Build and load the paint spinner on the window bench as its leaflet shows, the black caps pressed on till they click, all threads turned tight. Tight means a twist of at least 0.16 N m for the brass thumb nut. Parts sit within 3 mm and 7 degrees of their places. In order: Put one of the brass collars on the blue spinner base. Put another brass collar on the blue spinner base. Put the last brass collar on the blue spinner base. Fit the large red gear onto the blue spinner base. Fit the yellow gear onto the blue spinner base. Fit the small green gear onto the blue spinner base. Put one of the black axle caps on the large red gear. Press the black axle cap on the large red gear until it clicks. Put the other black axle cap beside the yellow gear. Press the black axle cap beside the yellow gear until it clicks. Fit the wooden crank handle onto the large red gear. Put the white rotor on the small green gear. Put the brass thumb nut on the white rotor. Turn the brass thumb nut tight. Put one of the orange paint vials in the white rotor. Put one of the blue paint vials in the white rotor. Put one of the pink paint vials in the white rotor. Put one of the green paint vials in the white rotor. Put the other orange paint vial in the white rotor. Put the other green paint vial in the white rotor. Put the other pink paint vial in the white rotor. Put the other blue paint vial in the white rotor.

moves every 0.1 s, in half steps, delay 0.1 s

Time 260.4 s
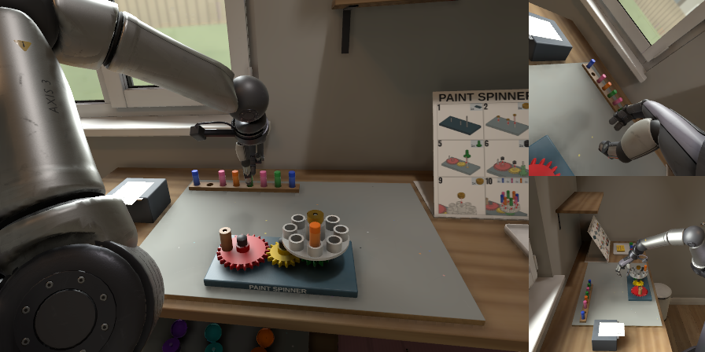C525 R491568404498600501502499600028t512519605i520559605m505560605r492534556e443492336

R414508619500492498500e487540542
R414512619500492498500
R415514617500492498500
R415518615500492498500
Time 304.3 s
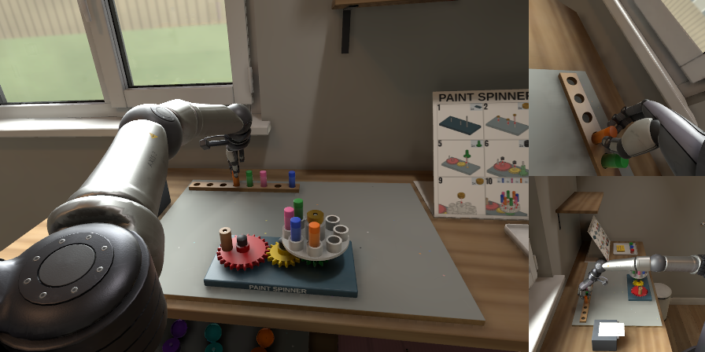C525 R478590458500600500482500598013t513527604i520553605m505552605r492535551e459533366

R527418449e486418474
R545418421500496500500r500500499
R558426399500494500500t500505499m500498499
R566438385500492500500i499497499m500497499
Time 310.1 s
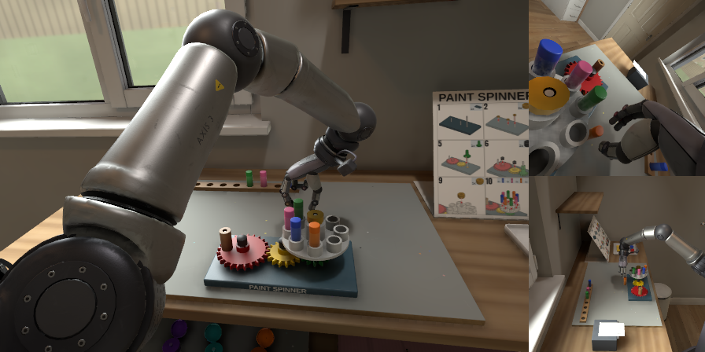C525 R519584396500600500406500534028t513519604i520560605m505559605r492534555e491505350

R488526489502498499500
R486536488
R488536489t500501500
R492528492500500500500t500505499i500498500m500498499r500500499
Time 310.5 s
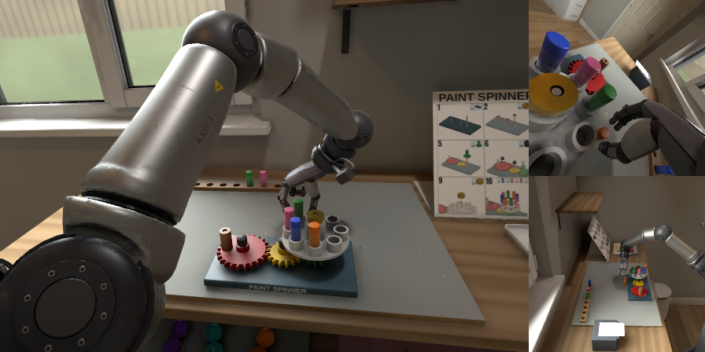C525 R517588394501600501406500534028t513519604i520560605m505559605r492534555e491506350

R495518497t500501500m500499500r500500501
Rt500504500m500498500r500500499
Rt500499500m500500501r500500501
Rt500499500
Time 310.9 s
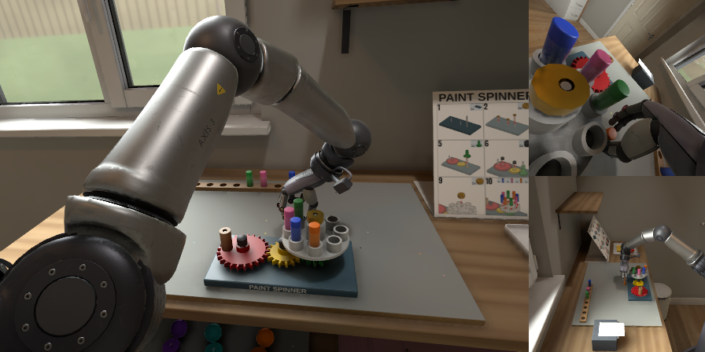C525 R517591394500600500406500534023t513522604i520558605m505558605r492534555e491507351

Rt500503500i500496500m500496500
Rm500494499
Ri500496500
Rt500504500i500495500m500495500
Rm500496500
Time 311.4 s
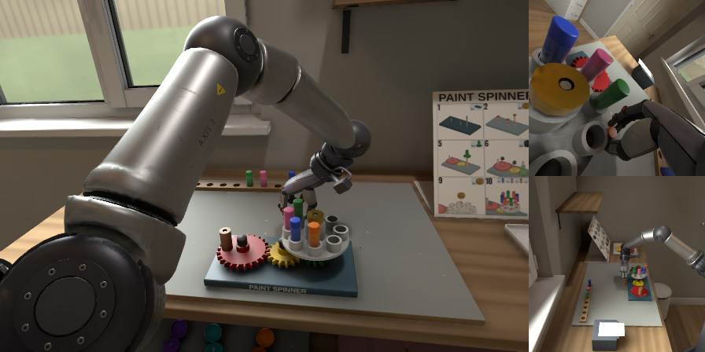C525 R517591394500600500406500534016t513525604i520554605m505553605r492534556e491507351

Rt500501500i500495500m500496500
Rt500502500i500499500m500499500
Rt500506498i499498499m500499499r500500498
Rt500507498i499499499
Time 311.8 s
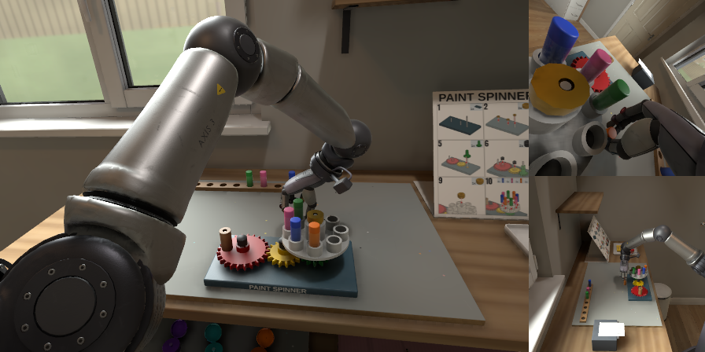C525 R517591394500600500406500534013t513525605i520551606m505550605r492534556e491507351

Rt500508498i499497499m500497499r500500497
hold
Rt501506499i500496499r500500498
Rr500500498
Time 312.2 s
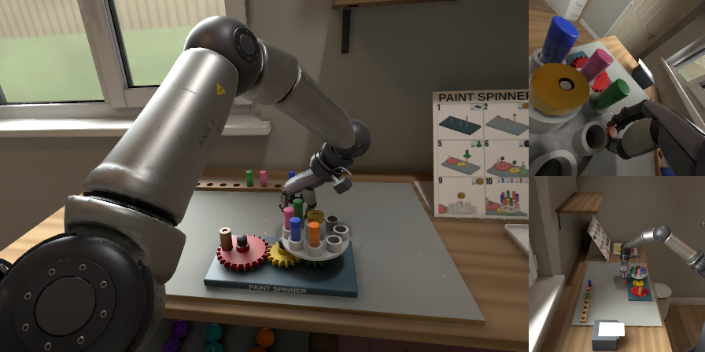C525 R517591394500600500406500534012t513527604i520552605m506551605r492534553e491507351

hold
hold
R499476498i499496499r500501498
R499450498
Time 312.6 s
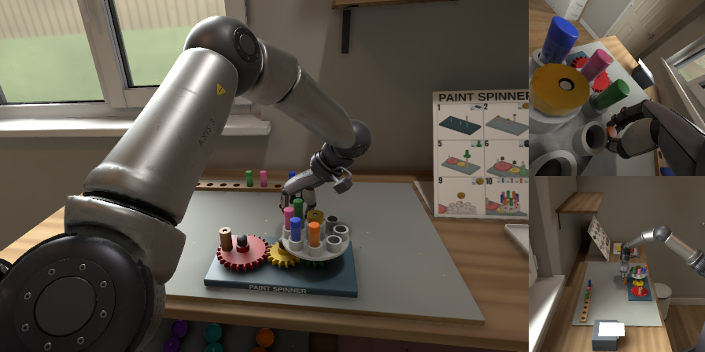C525 R517591394500600500406500534012t513526605i521551605m506550605r492534551e491507351

R499416496500504500500
R502394492500512500500
R508386484500524500500e478444457
R512392476500536500500
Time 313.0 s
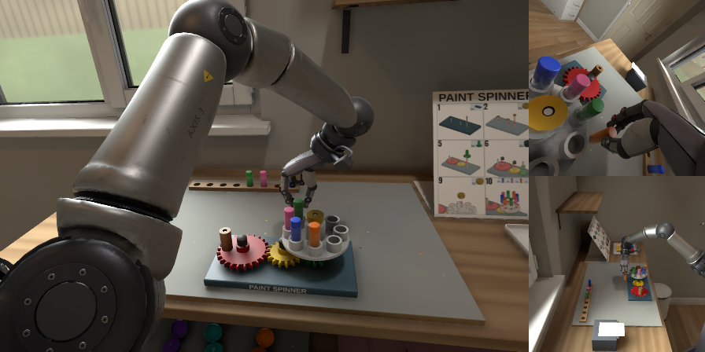C525 R517579393500600500407500537012t513526605i520551605m506550605r492535550e488502349

R516412471500544500500
R516436471500550500500
R516460471500552500500
R516476471500552500500
